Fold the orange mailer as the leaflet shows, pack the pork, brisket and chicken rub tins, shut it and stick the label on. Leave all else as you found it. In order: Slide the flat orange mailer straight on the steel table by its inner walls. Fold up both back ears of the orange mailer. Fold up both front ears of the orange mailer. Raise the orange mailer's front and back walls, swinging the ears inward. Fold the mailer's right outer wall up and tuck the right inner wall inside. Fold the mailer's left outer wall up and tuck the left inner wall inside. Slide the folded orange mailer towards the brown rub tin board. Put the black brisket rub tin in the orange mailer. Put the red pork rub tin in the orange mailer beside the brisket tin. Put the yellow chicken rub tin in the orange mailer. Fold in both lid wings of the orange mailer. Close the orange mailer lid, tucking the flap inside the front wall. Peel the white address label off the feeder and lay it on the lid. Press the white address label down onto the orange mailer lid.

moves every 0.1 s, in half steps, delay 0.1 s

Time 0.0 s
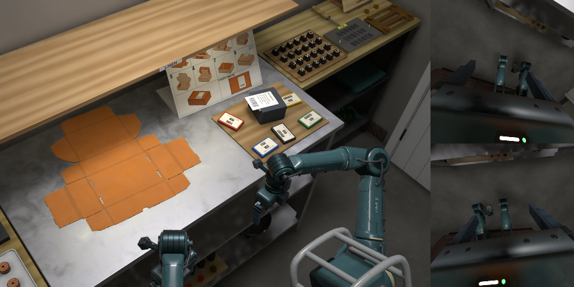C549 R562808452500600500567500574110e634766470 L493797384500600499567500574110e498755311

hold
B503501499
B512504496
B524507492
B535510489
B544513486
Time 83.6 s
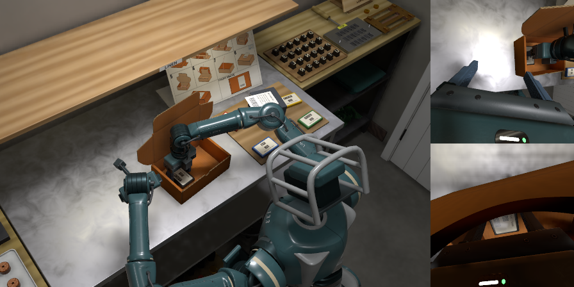C549 R492843507500600500570500571072e565778524 L465804464497585552585476546100e479782366

hold
R500452500
R502404500
R514390503
R531402509500500500508e531452497
R563434520e559452528
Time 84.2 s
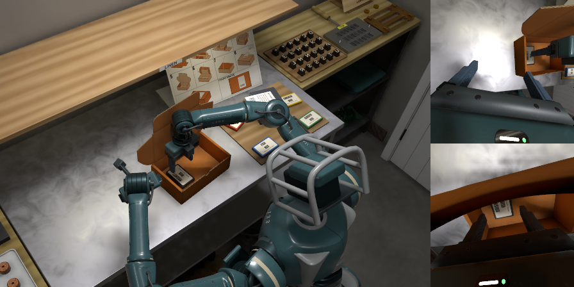C549 R494824508500600500570500571072e567772522 L465804464497585552585475546100e479782366

R592466527e584460554
R604482530500498500500e595470560
R608488531500496498500e598480555
R608490531498492498500e600488549
R606492532498490500500e601496545
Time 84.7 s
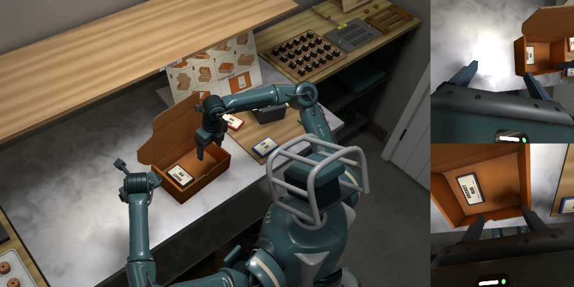C549 R519815515499600500569500573080e589762534 L465804464497585552585475546100e479782366

R602494539500490500500e599506543
R593500552500490498500e592518537
R563516574498490498500e568530534
R530532595500490498500e542538532
R513542605500490498500e524540528
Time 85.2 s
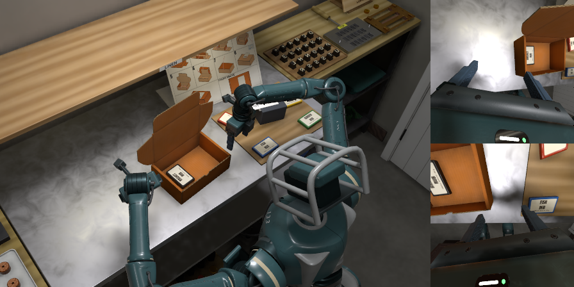C549 R542816530499600499562501579080e615765545 L465803464497585552585475546100e479782366

R505542606500490498500e515538524
R501538605500490500500e506534520
R497534606500490500500e496530516
R486528606e481524510
R477520601502498500500
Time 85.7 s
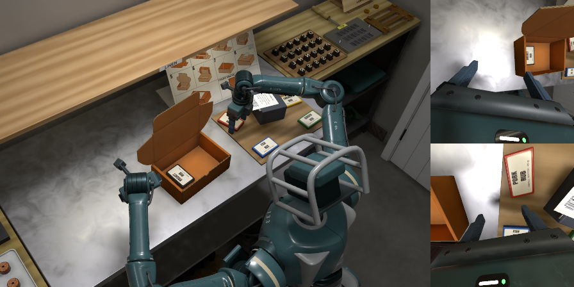C549 R543826559500600499554501584080e618775551 L465804464497585552585476546100e479782366

R477512583
R482506560
R489502532
hold
hold
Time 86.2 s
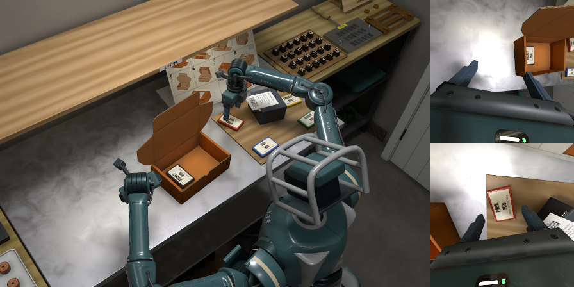C549 R539829576500600499553501585080e610779552 L465804464497585552585476546100e479782366

hold
R498548500
R496588499500500500472
R498566500
R500522500
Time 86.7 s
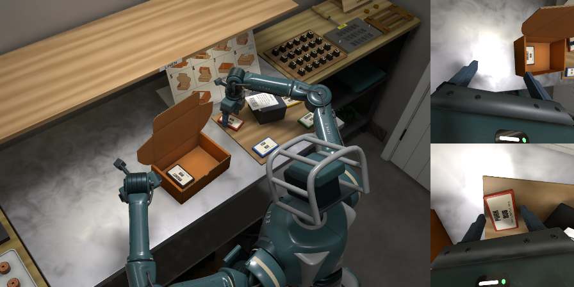C549 R538840576500600499553500585071e610783554 L465804464497585552585476546100e479782366

hold
R500500500
hold
R500500500500500500492
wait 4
R505462489e506478493
R510426476e513462487
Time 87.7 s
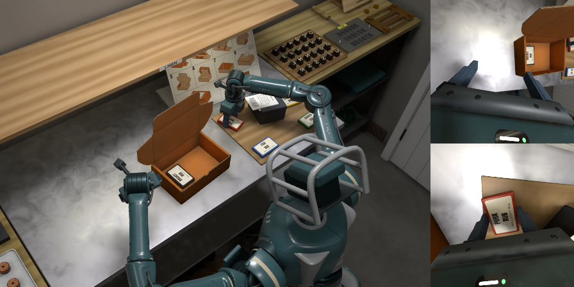C549 R538841576500600500553500585059e611784554 L465804464497585552585476546100e479782366

R515422450
R518440430
R504452421500502500500
R484458416500504500500
R466462416498510500500
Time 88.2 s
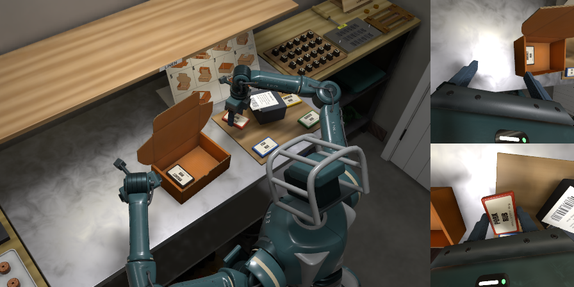C549 R541824562499600500554500584059e616776551 L465803464497585552586476546100e479782366

R453466420498516500500e455466473
R448468423500518500500e448464468
R446472422500518500500e446470467
R441482425500516500500e440478466
R436496430500514500500e434486465
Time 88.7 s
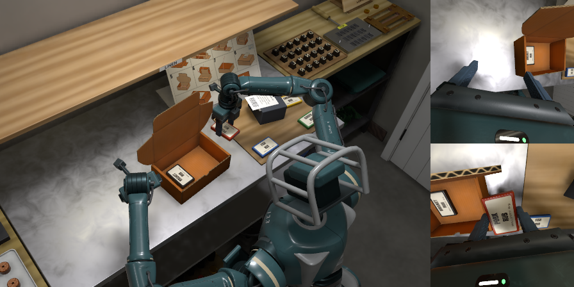C549 R529815539500600500565500576059e603767544 L465803464497585552585476546100e479782366

R428514437500510500500e428498465
R428524447e430506466
R440524458
R459518472
R479510485
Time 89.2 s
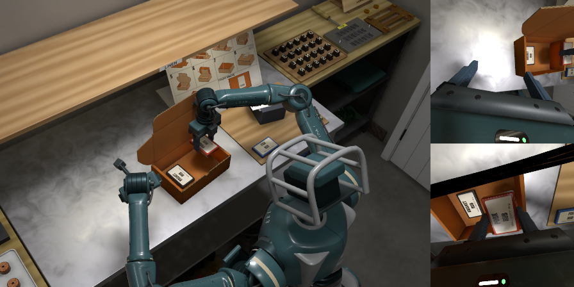C549 R510818523501600500571499571059e585766535 L465804464497585552585476546100e479782366

hold
hold
hold
hold
R497534503
R495568505
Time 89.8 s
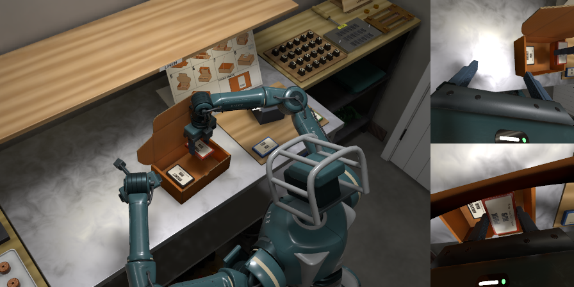C549 R507820522500600500570500571059e582767534 L465804464497585552585476546100e479782366

R497582503
R500576502e497524514
R500562500e496518509
R500544500e496514507
R500528500
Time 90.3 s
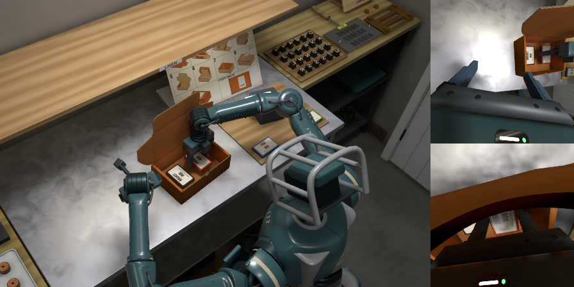C549 R507839522500600500570500571059e580774537 L465803464497585552585476546100e479782366

R500512500500500500513
hold
hold
hold
hold
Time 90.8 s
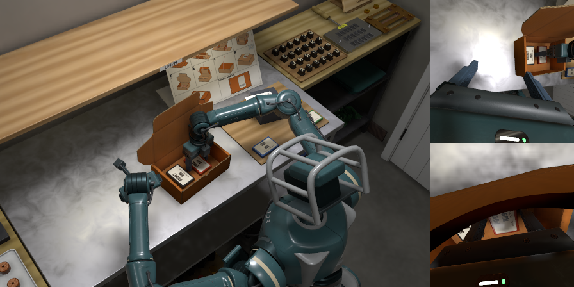C549 R507843522500600500570500571072e580776538 L465804464497585552585476546100e479782366

hold
R500456500
R502410500
R509394504500504502500
R522406513500508500500e527462490
R549434529498520500500e550466507
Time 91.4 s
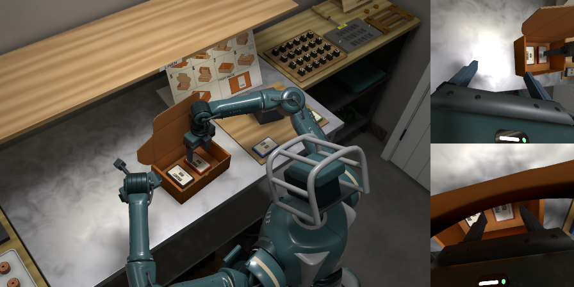C549 R508827523499600500571500570072e582770536 L465804464497585552585475546100e479782366

R572468543498532500508e574476527
R589486553500538500500
R589494551500540498500
R589498553500540498500
R589498553500538500500e591502523
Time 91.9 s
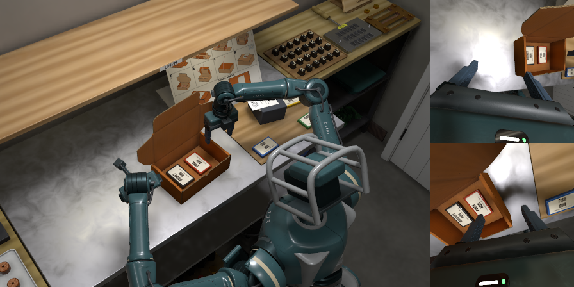C549 R527817534500600500589500546080e602764542 L465803464497585552586475546100e479782366

R590496553500538500500e593504517
R590496553500538498500e587512514
R590498553498538498500e586518509
R590498553498538500500e585522507
R589496553500538500500
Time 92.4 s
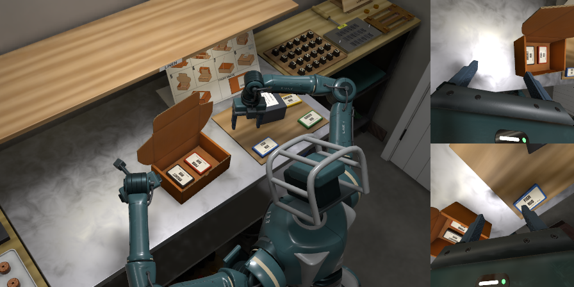C549 R552817548500600500599500511080e628767547 L465804464497585552585475546100e479782366

R589496553500538498500
R588496555500540498500e570548506
R590496553500540498500
R590498553500538498500
R589496553500538498500
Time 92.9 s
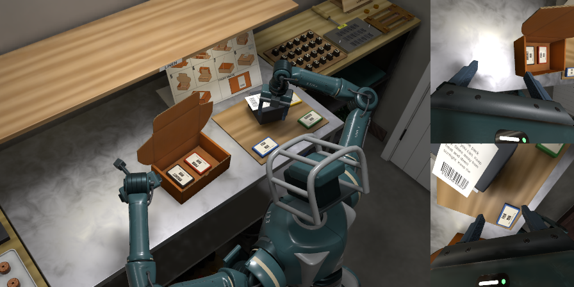C549 R577815563499600500597500474080e649779548 L465804464497585552585475546100e479782366

R588496555500538498500
R588498557500538500500
R577506567500540500500
R557514576500538498500
R526528586500538498500
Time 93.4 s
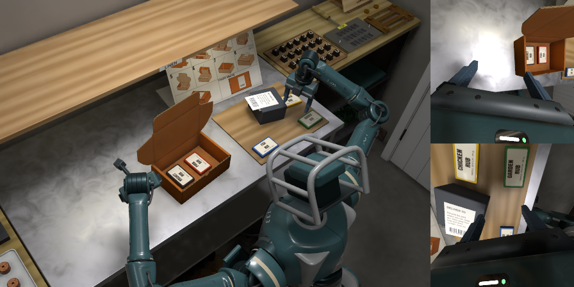C549 R601815578499600499580501441080e662792546 L465803464497585552586475546100e479782366

R498538592500538498500
R483542595502538498500
R479542594502538498500
R483534576502526500500
R486524554502514500500
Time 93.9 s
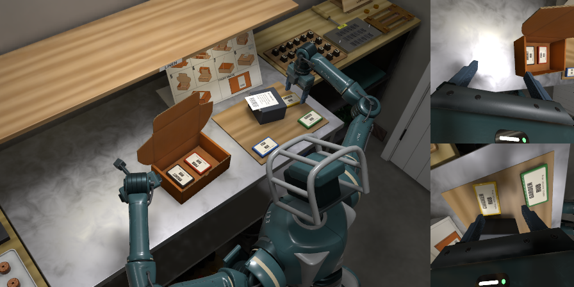C549 R602825603500600499554499416080e652788550 L465804464497585552585476546100e479782366

R489512528
R493504511
hold
hold
R497532503
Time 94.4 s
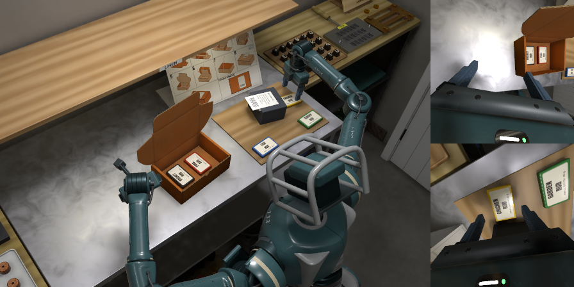C549 R601829610500600499548500412080e646787552 L465803464497585552585476546100e479782366

R498560508
R501560506500498500500
R500542502
R498520500
R500506500
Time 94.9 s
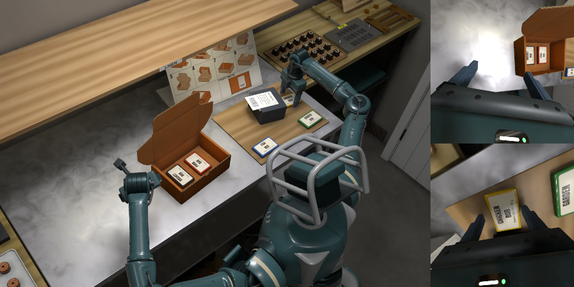C549 R600840611500600500549500413080e647791553 L465804464497585552585476546100e479782366

hold
R500500500500500500472
hold
hold
hold
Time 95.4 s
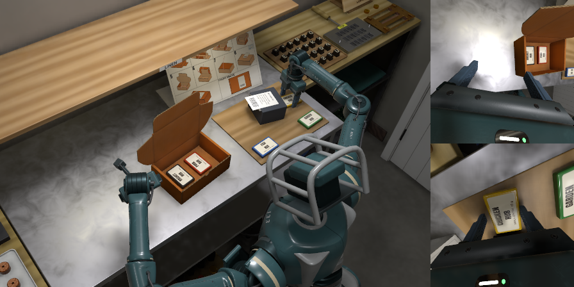C549 R600841611500600500549500413067e648792553 L465804464497585552585476546100e479782366

hold
hold
hold
R500500500500500500492
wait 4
R508456502
R515412505500498500500
R525394508500488500500
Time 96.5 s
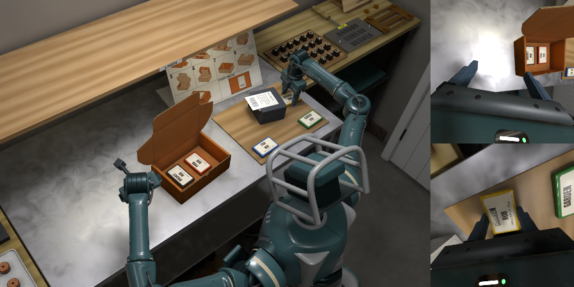C549 R601838611500600500549500413059e647791553 L465804464497585552585476546100e479782366

R530404503500478498500
R500430473500470500500
R460458440500466500500
R437478424500464498500
R430488421500462500500
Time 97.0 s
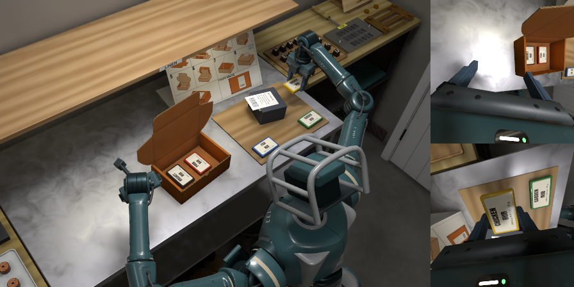C549 R601816606500600500567500426059e647785551 L465804464497585552585476546100e479782366

R428492418500462502500
R428492420498464502500e488486497
R426494418498462500500e478478499
R426492418500462500500e473478500
R426492420500462502500e467478501
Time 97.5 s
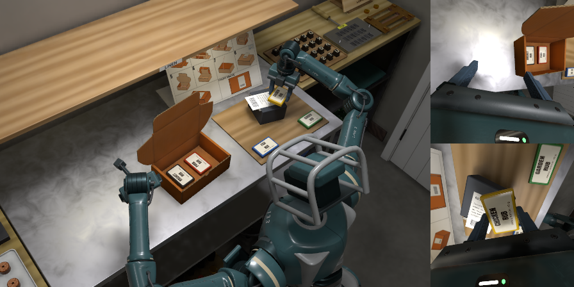C549 R582813584500600500589500454059e645782550 L465804464497585552585476546100e479782366

R428492420498462502500e461478499
R428492420498462500500e453476500
R428492420500462500500e449472497
R428492420500464500500
R430492421500464502500
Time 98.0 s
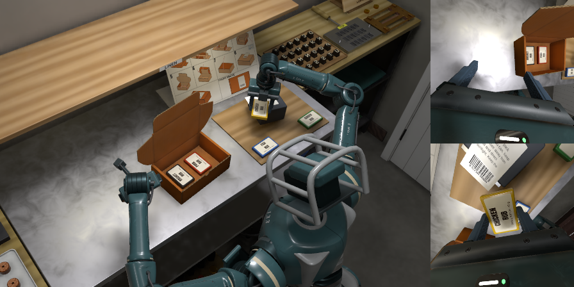C549 R561811562500600500599500489059e633775550 L465803464497585552585476546100e479782366

R427496424500462502500
R422500427500462500500e427478488
R419508432500464500500e422480484
R414514435500462502500e418488481
R413518439500462502500e415496479
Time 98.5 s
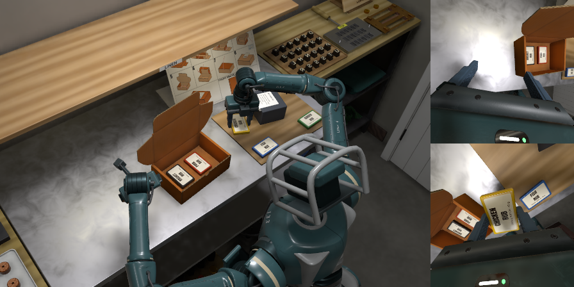C549 R540811542500600500597500524059e614769548 L465803464497585552585476546100e479782366

R415516440500464500500e412500474
R415516440500464500500e412504470
R413518439500462502500e410508463
R413518439500462502500e413512458
R417516442500466500500e416514452
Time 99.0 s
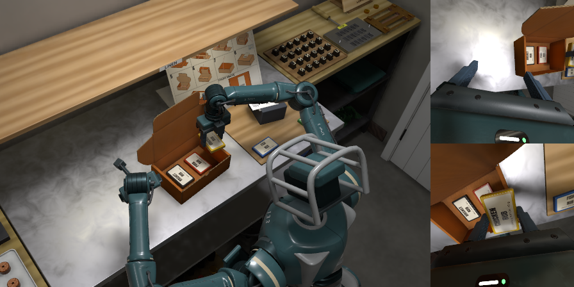C549 R516816525500600500582500557059e589769540 L465804464497585552585476546100e479782366

R431514452500478500500
R452510467502490502500
R477504485
R495500497
hold
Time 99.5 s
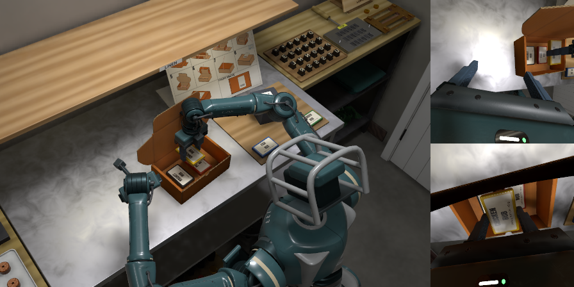C549 R500819514500600500570500571059e573772530 L465804464497585552585476546100e479782366

hold
R500546502
R498590502
R498590500
R500562500
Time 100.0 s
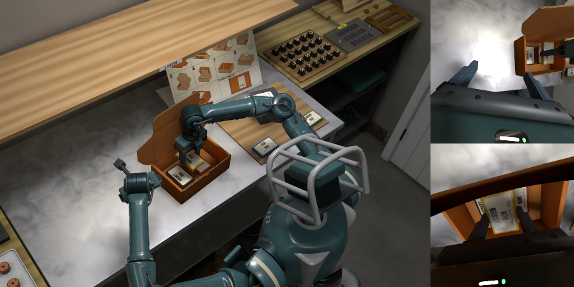C549 R500829514500600500570500571059e573776533 L465804464497585552585476546100e479782366

R500534500
R500518500498500500513
hold
R500500500500500500500
R500498500
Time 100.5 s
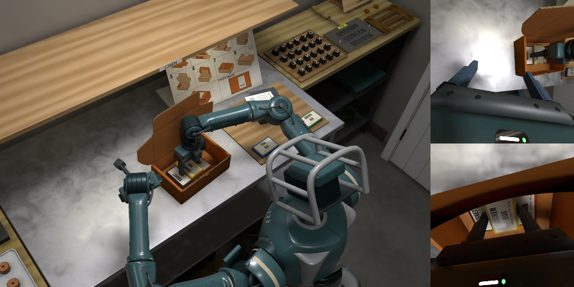C549 R500839514500600499570501571070e573781535 L465804464497585552585476546100e479782366

hold
hold
R500454500 L507486524
R502408500502498500528e508458481 L512472546
R507394506504490509500e525450489 L516466555500504502500
R513400515504482517500e542454505 L514466554499508504500
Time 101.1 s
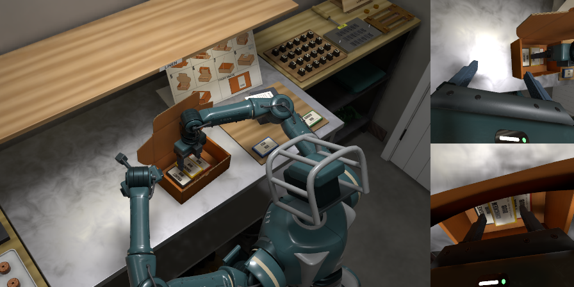C549 R500829514499600500570500571076e573776533 L466800469497586552586476546100e479779371

R525410534505476522500 L514466554499510506500
R538418550507476522500 L516466555501512506500
R546426560509476523500 L516468555501510506500
R549430564509476523500 L514468554501510506500
R551432565507476522500 L510472558501510506500e510474556
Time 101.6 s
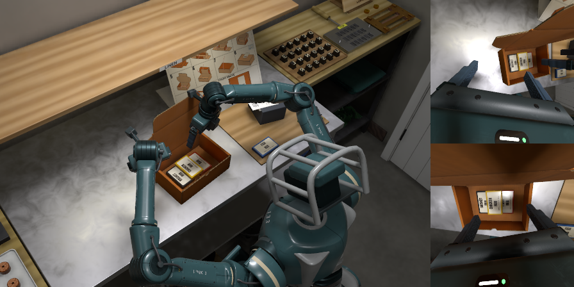C549 R508804524479598505553507585100e591767539 L470791484497586551590480538100e479770386

R545434563507476522500 L505480561501510506500e511478560
R520446564507476522500 L497492561501510506500e507488561
R492458564507476522500 L487502559501510506500
R469482546508476520500 L485506548501510506500
R459500526508478520500 L488508534501510506500
